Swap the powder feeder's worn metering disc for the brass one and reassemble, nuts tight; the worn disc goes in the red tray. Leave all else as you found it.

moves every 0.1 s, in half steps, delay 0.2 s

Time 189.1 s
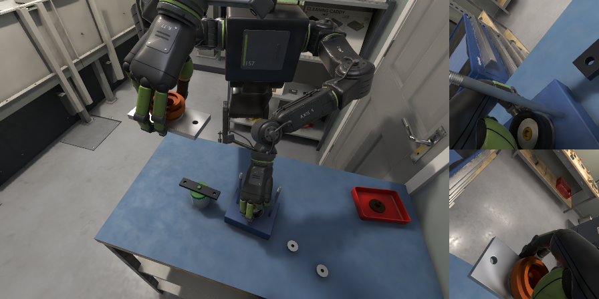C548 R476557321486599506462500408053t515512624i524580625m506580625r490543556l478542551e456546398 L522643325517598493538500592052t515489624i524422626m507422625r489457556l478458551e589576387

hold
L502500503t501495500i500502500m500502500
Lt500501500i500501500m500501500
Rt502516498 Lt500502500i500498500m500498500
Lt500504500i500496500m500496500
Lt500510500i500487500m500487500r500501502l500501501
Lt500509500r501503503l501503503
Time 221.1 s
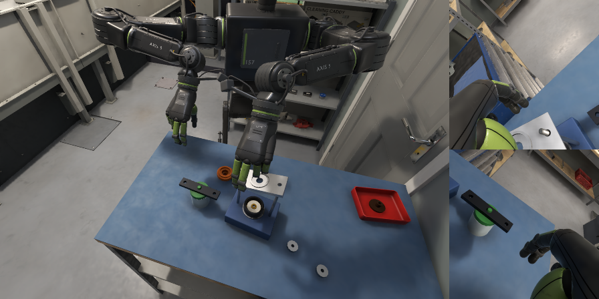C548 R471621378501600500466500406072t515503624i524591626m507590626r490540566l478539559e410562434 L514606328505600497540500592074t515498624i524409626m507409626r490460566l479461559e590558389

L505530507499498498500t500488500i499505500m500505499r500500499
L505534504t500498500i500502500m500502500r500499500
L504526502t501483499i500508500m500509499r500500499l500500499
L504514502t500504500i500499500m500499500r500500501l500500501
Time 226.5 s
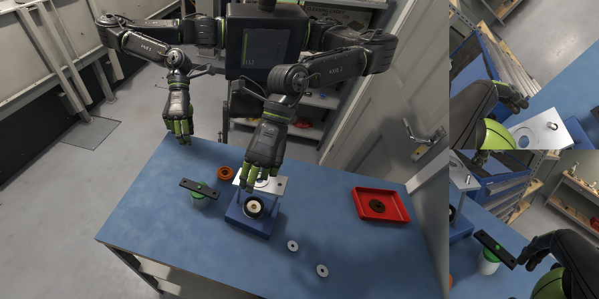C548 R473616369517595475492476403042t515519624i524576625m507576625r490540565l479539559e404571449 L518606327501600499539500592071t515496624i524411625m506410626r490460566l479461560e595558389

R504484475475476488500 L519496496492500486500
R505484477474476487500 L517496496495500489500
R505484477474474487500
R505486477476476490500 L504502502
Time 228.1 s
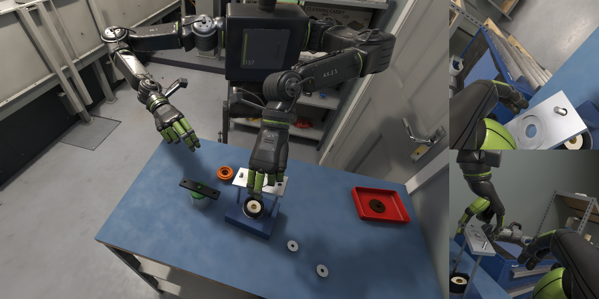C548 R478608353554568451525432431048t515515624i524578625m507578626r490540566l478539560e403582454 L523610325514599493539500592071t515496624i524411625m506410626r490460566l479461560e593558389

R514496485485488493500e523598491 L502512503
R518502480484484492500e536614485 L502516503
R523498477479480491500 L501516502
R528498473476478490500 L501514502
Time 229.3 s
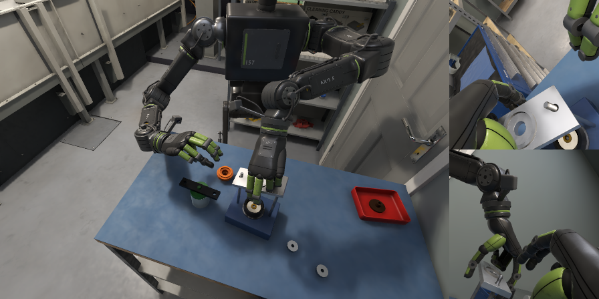C548 R493608339583536458529407476048t515515624i524578625m507578626r490540566l478539560e433630434 L524615325514599493539500592071t515496624i524411625m506410626r490460566l479461560e593561389

R531506488493494497500
R527506490494496499500
R518502495
hold
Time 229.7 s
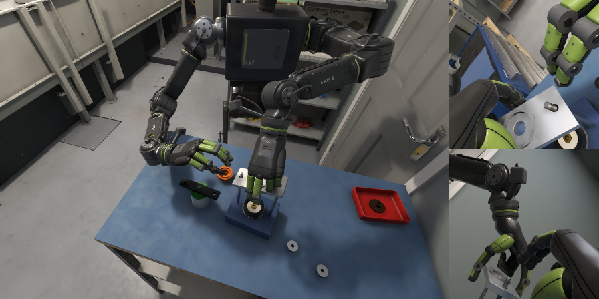C548 R500610335587530462527405487048t515515624i524578625m507578626r490540566l478539560e442632426 L523615325515599493539500592071t515496624i524411625m506410626r490460566l479461560e593561389

hold
R502498503
hold
hold
hold
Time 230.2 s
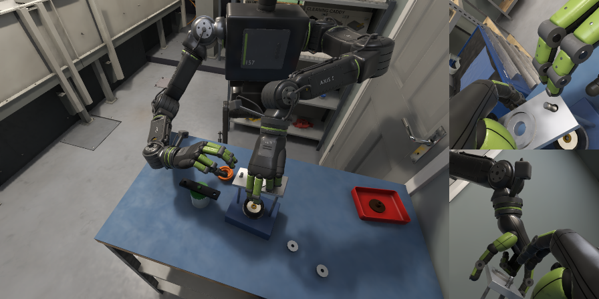C548 R502611334587530462527405487048t515515624i524578625m507578626r490540566l478539560e442632426 L523615325515599493539500592071t515496624i524411625m506410626r490460566l479461560e593561389

R502498503
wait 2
R513502498t500504500i500497500m500497500 Lt500496500i500504500m500503499
R523506494502500499500t500507500m500497499r500500499l501500499 Lt500489500i500506500m500511499
R526506492t501523496i499489499m499489497r500500497l501500498 Li500506500
R521506492t500508499i500496500m500495499r500500499l501500499 Lt500495500i500506500m500505500
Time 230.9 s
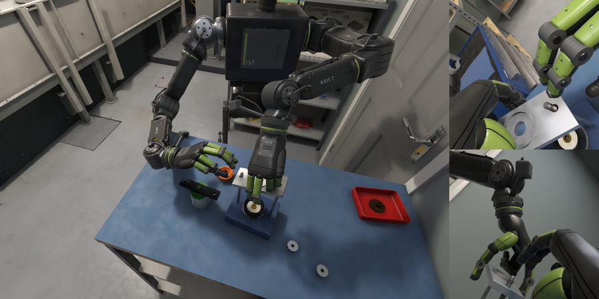C548 R503611334587530462527405487047t515516624i524578625m507578626r490540566l478539560e443632426 L523615325515599493539500592070t515496624i524412625m506411625r490460566l479461560e593561389

R518504495t500496501i500500501m500501501r500500501l500500501 Lt500501500i500501500
R515502497t499488502i501504501 Lt501489499i500507500m500505499r500500499l500500499
R510500500 Lt500498500i500502500m500502500r501500500l500501500
Lt501482497i499510499m500509498r500500499l500500499
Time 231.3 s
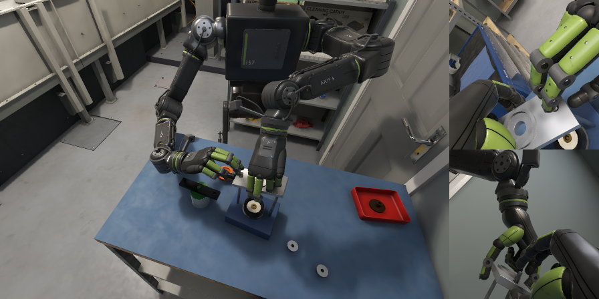C548 R507613332588530462527405486029t515528623i523572625m506571624r490540565l479539559e446633424 L524615325514599494539500592053t515487624i524419625m506419625r490460566l479461560e593561389

Lt500502500i500499500m500499501r500500501l500500501
Lm500498501
Lt500505501
hold
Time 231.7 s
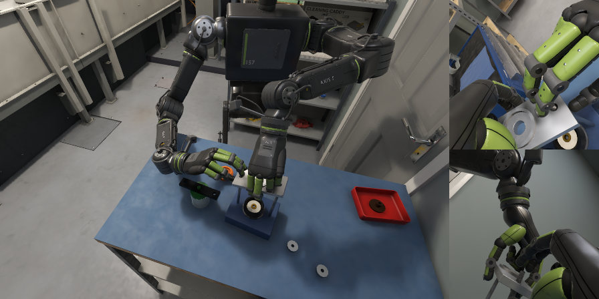C548 R508613332588530462527405486040t515519624i524574626m506575625r490540566l479539560e447633423 L524616325515599494539500592042t515481624i523424625m506426624r490460565l479461559e593561389

R501496502 Lt500502500
Lt500499500
L504498502
hold
hold
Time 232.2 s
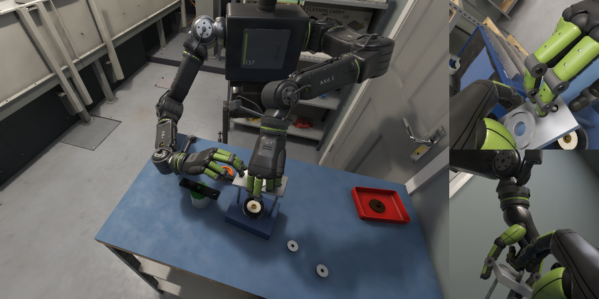C548 R508613331588530462527405486040t515519624i524574626m506575625r490540566l479539560e447633423 L524615325515599493539500592050t515486624i524421625m506421625r490460566l479461560e593561389

hold
Rt500505500i500494500m500495500
hold
Rt500505500i500494500m500495500
Rt500505500i500496500m500495500
Rt500505499i499496499m500497499r500500499l500500499
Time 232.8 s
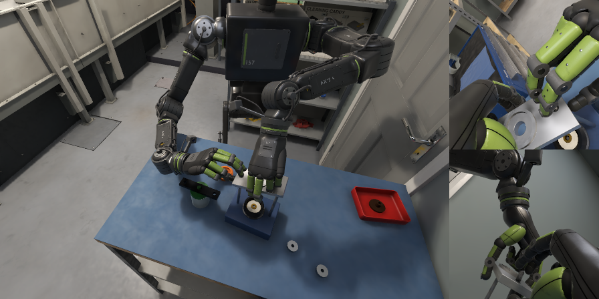C548 R508613331588530462527405486032t515523624i524569626m506571625r490540566l479539560e447633423 L524615325514599493539500592050t515486625i524421625m506421625r490460566l479461560e593561389

Rt502520494i498489497m500490496r500500497l500500498
Rt501507499i499495499m500496499r500500499l500500499
Rt502519494i499490497m500491497r500500498l500500498
R501494502500500500500t503527489i499488496m499490496r500500497l501500497
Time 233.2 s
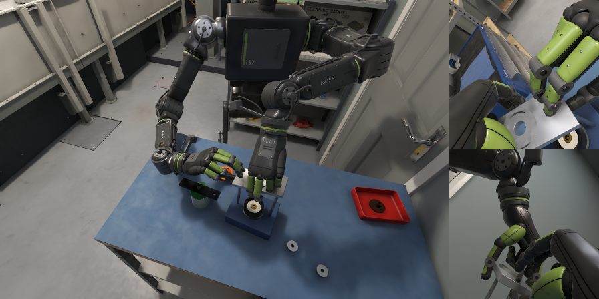C548 R508613331587530462527405486019t515529623i523563624m506564623r490540565l479539559e447633423 L524615325515599493539500592050t515486625i524421625m506421625r490460566l479461560e593561389

Rt500497501i501507501m500505502r500500501l500500501
Rt499493502i501512503
Rt499492503i501515504m501511505r500500502l500500502
Rt499495501i500510502m500504501r500500501l500500501 Lt501499500
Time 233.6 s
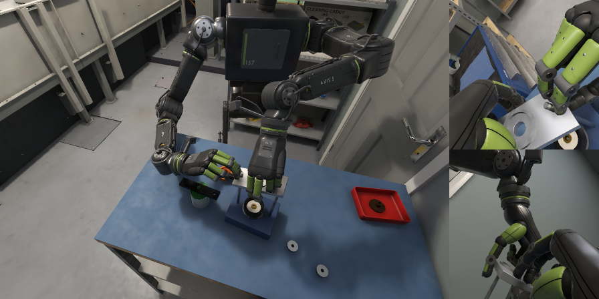C548 R508614331587530462527405486013t516531623i523559623m506560623r490540564l479539558e447633423 L523616325515599494539500592050t515486625i524421625m506421625r490460566l479461560e593561389

Rt500498500i500503500
Rt500501499i500498499
R502498503t500502499i500496499m500499500
Rt500502500
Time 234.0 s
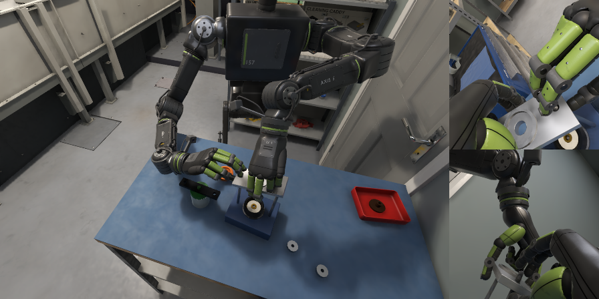C548 R508613331588530462527405486029t515525625i524570626m506567625r490540565l478539559e447633423 L524615325514599493539500592049t515485625i524421625m506421625r490460566l479461560e594561389

Ri500498500
Lt499500500
hold
Rt500501499
Rt501502499
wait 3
Rm501499500
hold
hold
Rt500502500i500499500
hold
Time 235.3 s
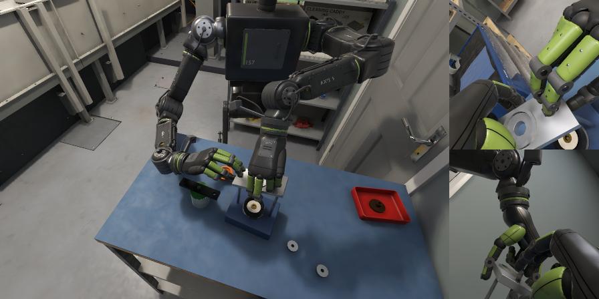C548 R508613331588530462527405486024t515527624i524566625m507567626r490540566l478539559e447633423 L524615325515599493539500592050t515486625i524421625m506421625r490460566l479461560e593561389

Lt500499500
Rt500502500m499499499
hold
hold
hold
Lt501500500
hold
hold
hold
Rm501500501
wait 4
Lt500499500
Ri499500500
hold
Rt500502499m500501499
hold
Lt499500500
Rm499500500
hold
Ri501500500
Rt501503500m500500501
hold
hold
hold
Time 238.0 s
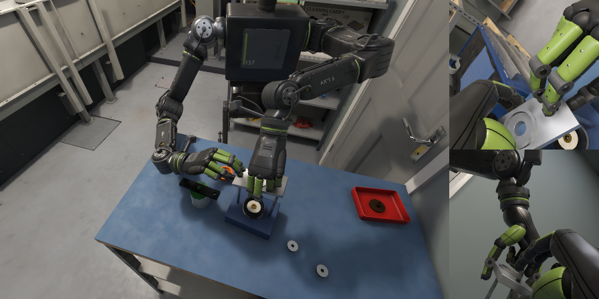C548 R508613331588530462527405486024t515527624i524567625m506567625r490540566l478539559e447633423 L524615325515599493539500592049t515486625i524421625m506421625r490460566l479461560e593561389

hold
Lt501499500
hold
Rt500502500m501499499
hold
Lt500499499
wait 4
Rm500499500
hold
Lt500500501
Rt501502499
Rt500502499i500496500m499496500
Rt501512497i499495499m499495499
Rt503528491i498487496m499488495r500501498l501500498
Rt505542480i497481492m499482491r500500497
Rt505540480l501500497
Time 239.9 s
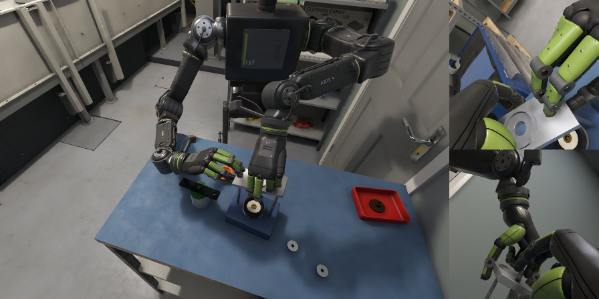C548 R508613331587530462527405486021t515528624i524564625m506564625r490540566l478539559e446633423 L524615325514599493539500592049t515486625i524421625m506421625r490460566l479461560e593561389

Rt500496501i501508503m501506503r500500502l500500502
Rt499488504i502513505m501510505r500500502l500500502
Rt499487504i502515506m501512506
Rt499489503i501505502m501504502r500500501l500500501
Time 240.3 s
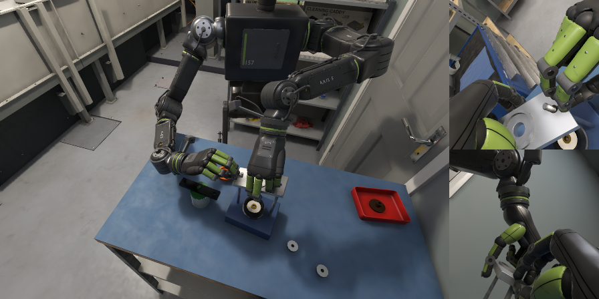C548 R507614332587531462527405486000t516540621i522553621m505554621r490540563l479539557e446633424 L523615325515599493539500592050t515486625i524421625m506421625r490460566l479461560e594561389

Ri500499500
Rm500498499
Rt501500500
Rt501504499i499498499
